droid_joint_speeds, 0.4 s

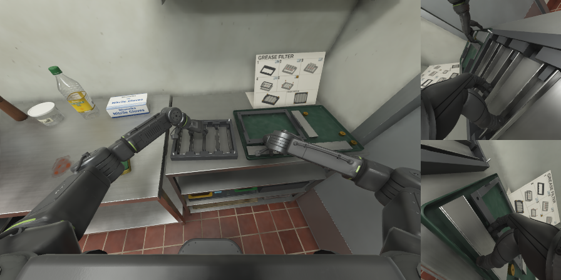R joints 54 56 -76 110 24 -73 53, 524 -280 29, 2 -34 -94, 100 6 0, 52, tips 13 7 105, 20 72 105, 5 72 105, -8 34 56, -18 33 50. L joints 56 24 -62 68 80 -55 -66, 615 64 22, 31 1 -95, -3 100 0, 49, tips 12 -7 105, 20 -69 105, 5 -69 105, -9 -36 47, -18 -35 43. Torso joints 787. Base. Head 0 50. Camera 131 -1 572, 63 0 -77, 0 -100 0

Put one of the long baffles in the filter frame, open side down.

[-0.02, -0.01, 0.00, -0.02, -0.02, 0.02, 0.01, 0.43, -0.001, 0.008, -0.001, 0.000, -0.015, 0.000, 0.000, -0.013, -0.001, 0.000, 0.000, 0.000, 0.000, 0.000, 0.000, 0.00, 0.00, 0.00, 0.00, 0.00, 0.00, -0.01, 0.29, 0.000, 0.006, 0.000, 0.000, -0.007, 0.000, 0.000, -0.009, 0.000, 0.000, 0.000, 0.000, 0.000, 0.000, 0.000, 0.000, 0.000, 0.000, 0.000, 0.00, 0.00]
